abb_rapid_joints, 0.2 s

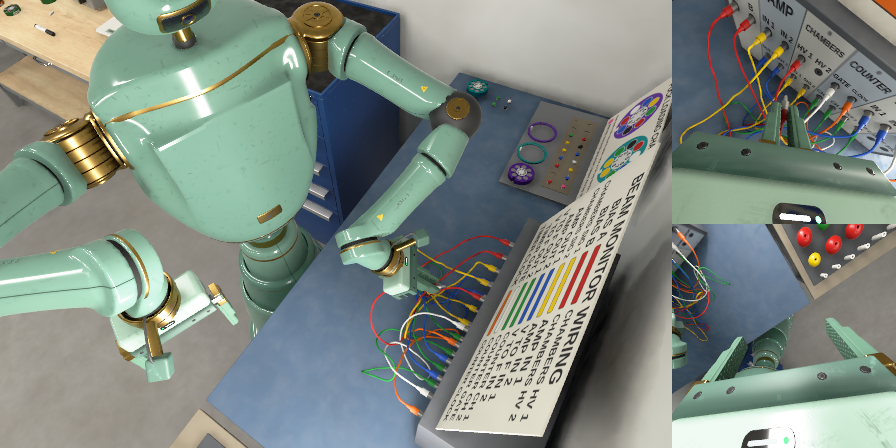R joints 120 48 -100 109 -109 115 -159, 419 -224 405, 0 0 -100, 0 -100 0, 110. L joints 81 25 -109 104 88 -125 1, 469 195 154, 42 52 -74, 77 -63 -1, 11. Torso joints 430. Base. Camera 749 -115 993, -52 23 -82, 55 83 -11
T_ROB_R: MoveAbsJ [119.5,48.5,-100.3,108.7,-108.6,114.5,-158.6], vmax, fine, tool0;
T_ROB_R: g_MoveTo 110.0;
T_ROB_L: MoveAbsJ [81.2,25.0,-109.4,104.0,87.9,-125.5,1.4], vmax, fine, tool0;
T_ROB_L: g_MoveTo 10.7;
Set_torso [429.7];
Set_base [0.0,0.0,0.0];

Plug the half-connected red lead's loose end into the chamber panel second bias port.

T_ROB_L: MoveAbsJ [80.0,29.0,-108.4,106.6,77.1,-118.4,-11.9], vmax, fine, tool0;
T_ROB_L: g_MoveTo 0.0;
